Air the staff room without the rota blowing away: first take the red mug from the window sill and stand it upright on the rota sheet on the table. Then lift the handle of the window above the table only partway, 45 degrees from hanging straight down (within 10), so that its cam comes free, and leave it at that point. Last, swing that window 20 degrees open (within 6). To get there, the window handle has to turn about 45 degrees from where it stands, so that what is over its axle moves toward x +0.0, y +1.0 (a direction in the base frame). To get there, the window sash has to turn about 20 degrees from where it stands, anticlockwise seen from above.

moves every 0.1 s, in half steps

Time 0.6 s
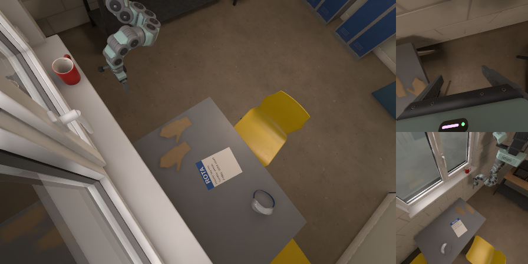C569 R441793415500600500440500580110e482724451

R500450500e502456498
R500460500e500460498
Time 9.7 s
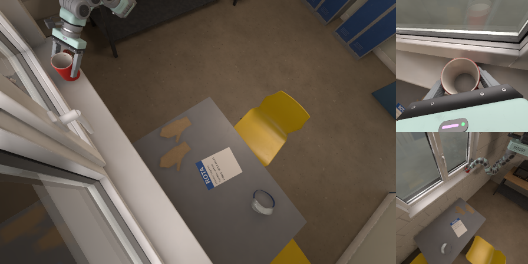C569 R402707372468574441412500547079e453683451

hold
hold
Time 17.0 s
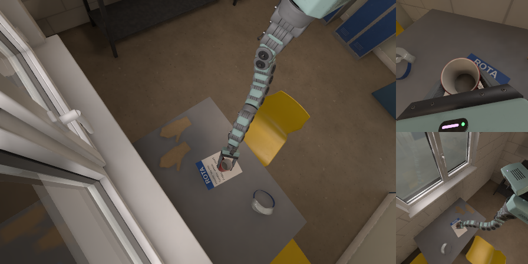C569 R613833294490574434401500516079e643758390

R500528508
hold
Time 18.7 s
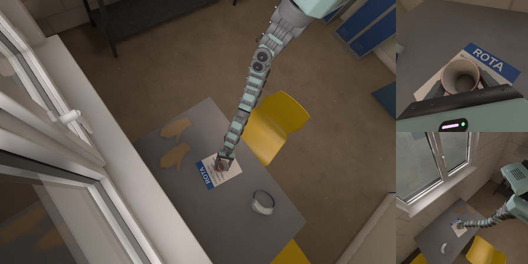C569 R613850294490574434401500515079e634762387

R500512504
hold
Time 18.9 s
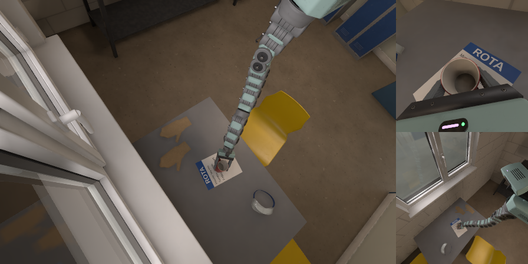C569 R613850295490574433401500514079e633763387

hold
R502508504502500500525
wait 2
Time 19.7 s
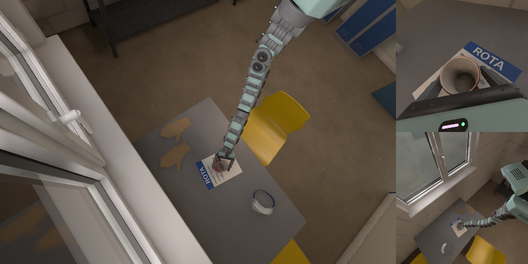C569 R613851295490574434401500514104e633763386

hold
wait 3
R502478516
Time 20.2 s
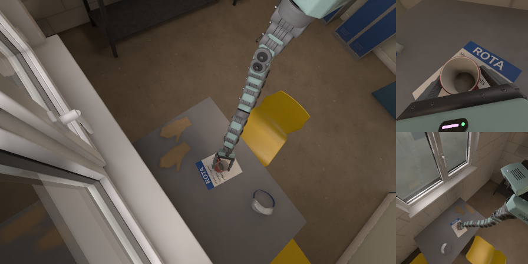C569 R613851295490575434401500514104e633763386

R505454532
R509436550e559486561
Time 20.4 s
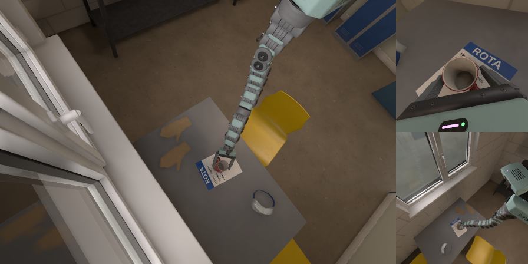C569 R614846299491575434401500514104e637762392

R505418550e563476563
R491404550496502502500e553472559
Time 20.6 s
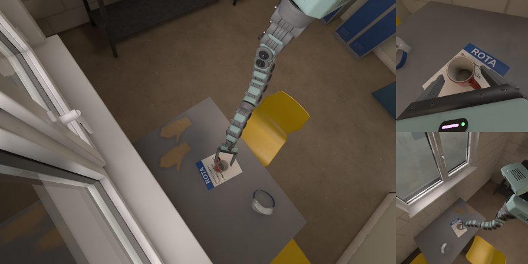C569 R614840303491575434401500514104e644760398

R475394540494504504500e537468549
R448392519492508504500e514470526
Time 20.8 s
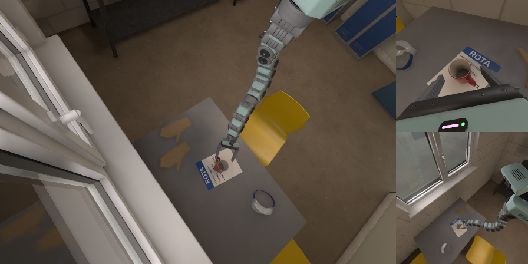C569 R612827309489574433401500515104e648756404

R428394497490508504500e492474502
R414396485490510506500e478480488
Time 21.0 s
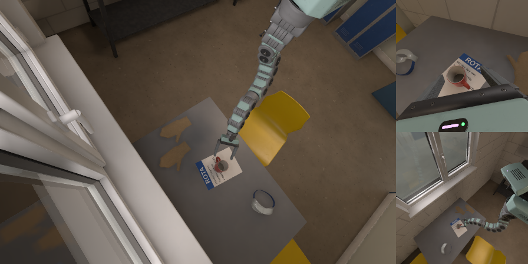C569 R608818310487572432402499518104e648754404

R412396483488510506500e474480482
R410394482488510506500e470478478
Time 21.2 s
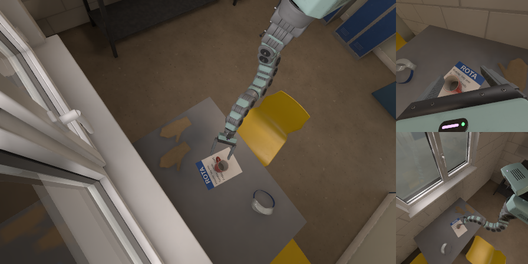C569 R596805308483568429402498522104e645751402

R410394484490512506500
R414394487490512506500
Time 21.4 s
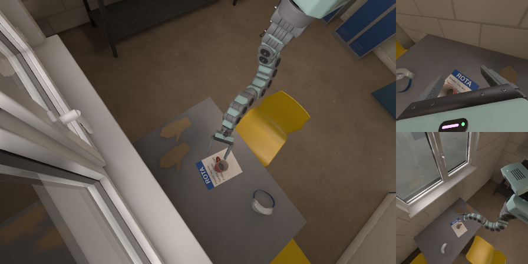C569 R587793306479565427403497526104e642749399

R414396487490512508500
R414394489490512508500
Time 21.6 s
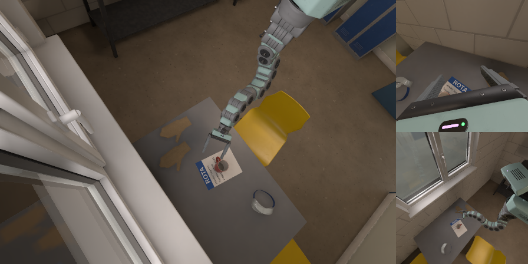C569 R578783305474562426405496530104e638746396

R414392487488512506500
R416392489488510506500
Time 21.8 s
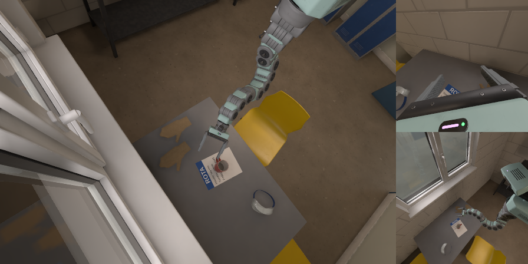C569 R569771304469559425406495534104e634744392

R416394491490512506460
R418394491490512506460
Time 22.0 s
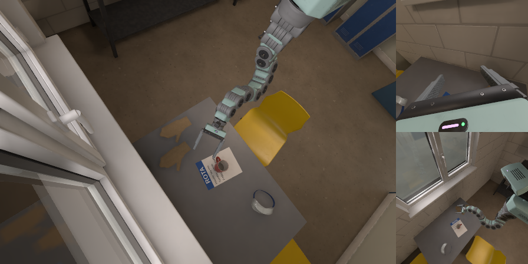C569 R561760303465555424408494538104e628741388

R418392491490512508460
R420392495490512508500e451460451
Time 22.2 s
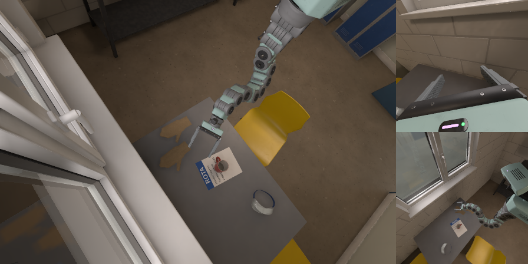C569 R552748302461551424410494542104e623737384

R420390495490512506500
R422390497490512506460
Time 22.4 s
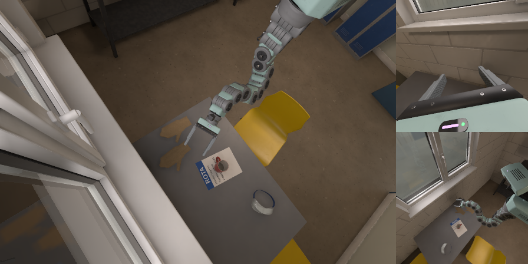C569 R546740302457548424411493546092e617732378

R422388497490512506460
R424390499490514506500
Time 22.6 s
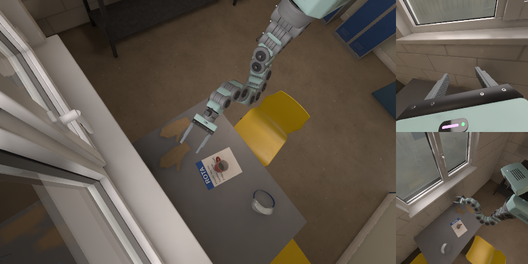C569 R535725301452544424414493551070e611727374

R424386499488514508500
R426390501488512508500
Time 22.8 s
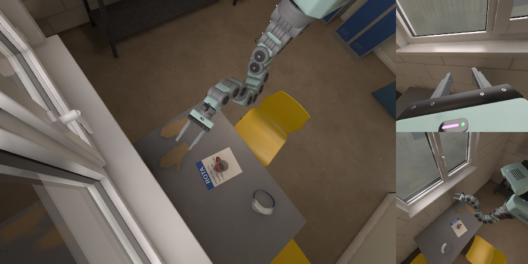C569 R527713301447540425417493555052e604722369

R426388501490512508500
R428386503490514508500e445438463
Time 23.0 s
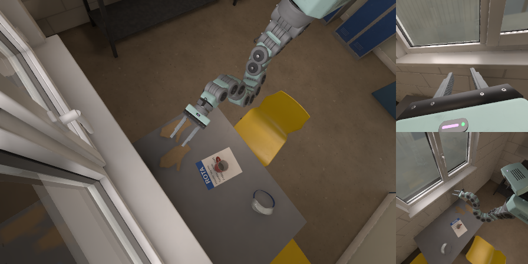C569 R519701301443535426420493559048e598716366

R430384505488514508500e449434465
R430382507488514508500
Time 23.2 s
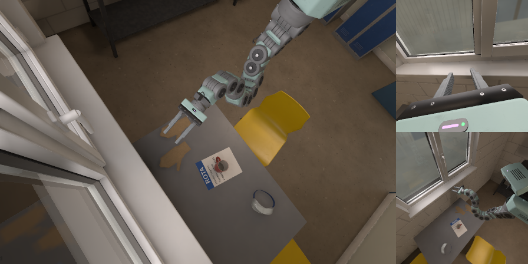C569 R512689302438531428423493564048e592709362

R430384507488514508500
R432382507488514508500
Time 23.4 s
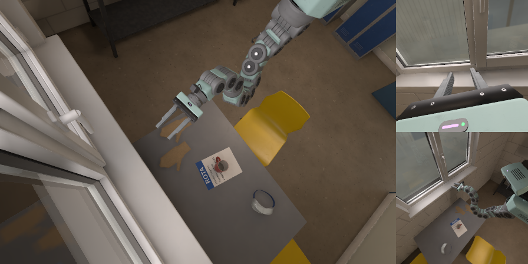C569 R504677302433526430427494568048e586702359

R434384509488514508500
R432382511486514508500
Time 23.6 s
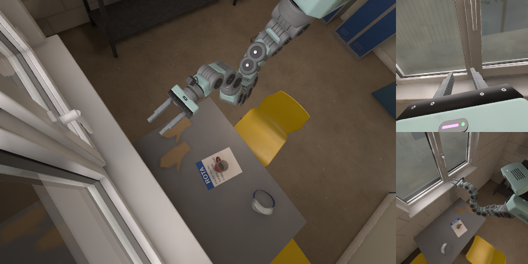C569 R497664303429522433430495572048e579694357

R434384511486514508500
R438392509488514508500
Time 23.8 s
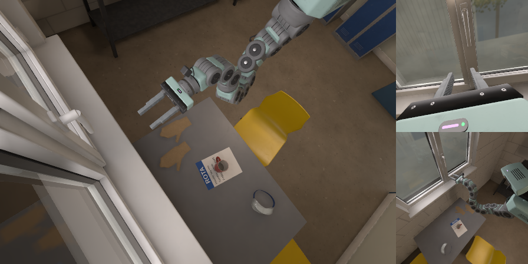C569 R490652304426517435434497575048e573687356

R446398509488512508500
R456420507490508506500
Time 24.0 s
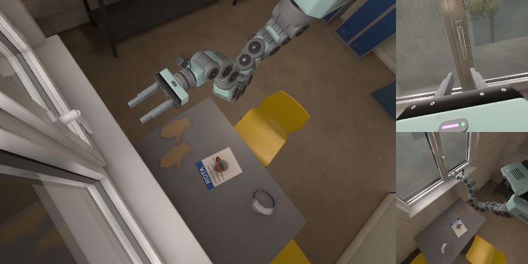C569 R485644305423514438437498578048e568680355

R468442507494506504500
R482470504496504502500
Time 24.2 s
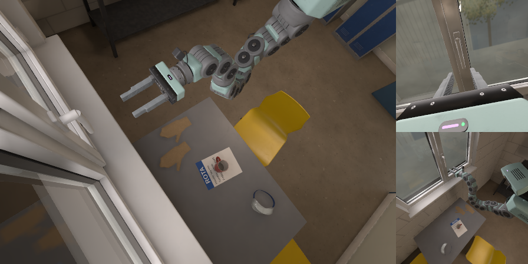C569 R480634306421510440440500580048e565676355

R494490502498502502500
hold
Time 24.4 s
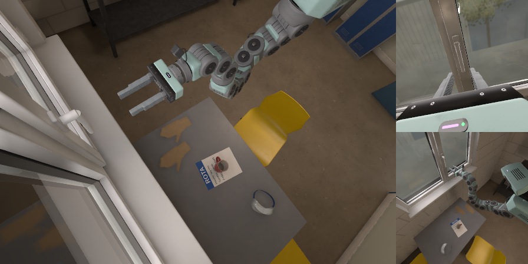C569 R479633306420509441440500580048e564675355

hold
R480504484
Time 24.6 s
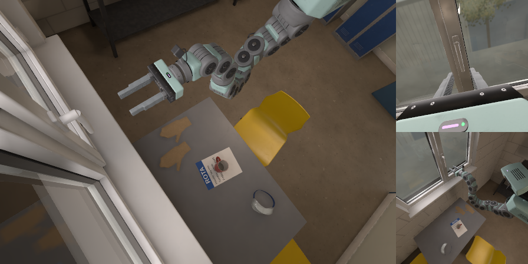C569 R479633306420509441441500580048e564675355

R461510467
R445512459
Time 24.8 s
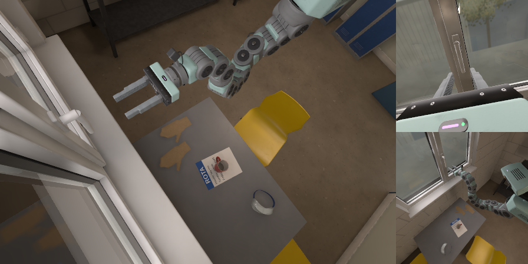C569 R475634303420509441441500580048e561675356

R437520453
R433512451
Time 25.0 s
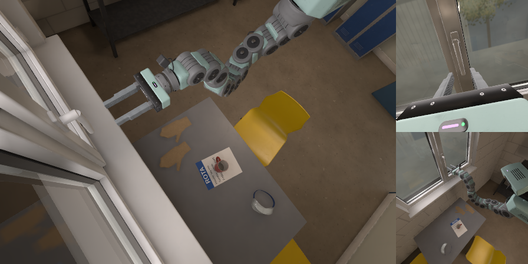C569 R469636298420509441441500581048e557674356

R437510453
R449510461
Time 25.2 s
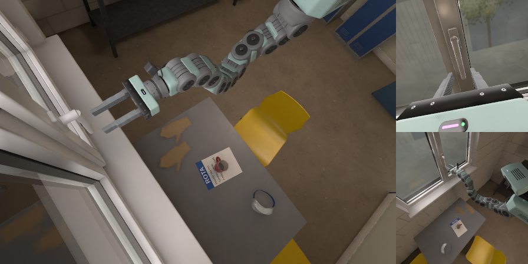C569 R462637292420509441441500581048e551672356

R458506471
R468504475
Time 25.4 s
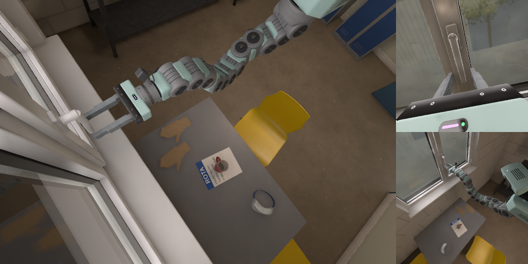C569 R457638289420509441441500581048e548670357

R474504482
R486502490
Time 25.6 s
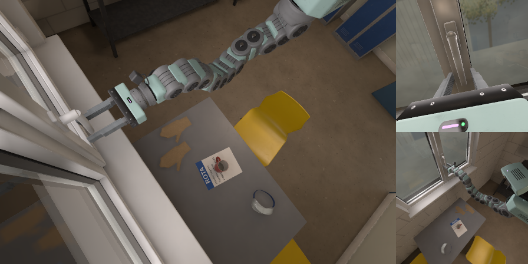C569 R455638287420509441441500581048e546668357

hold
hold
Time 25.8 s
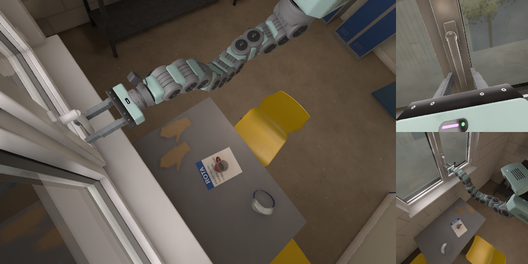C569 R454638287420509441441500580048e545668357

R498500500500500500460
R498500500500500500460
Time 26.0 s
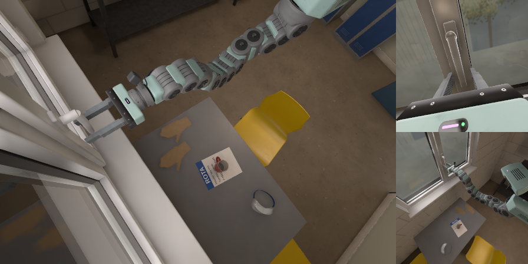C569 R453638287420509441441500580048e545668357

R500500500500500500460
hold
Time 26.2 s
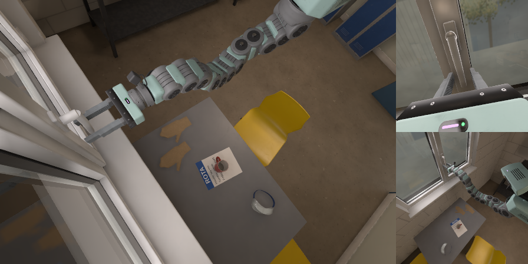C569 R453638287420509441440500580042e545668357

R500500500500500500460
R500500500500500500463
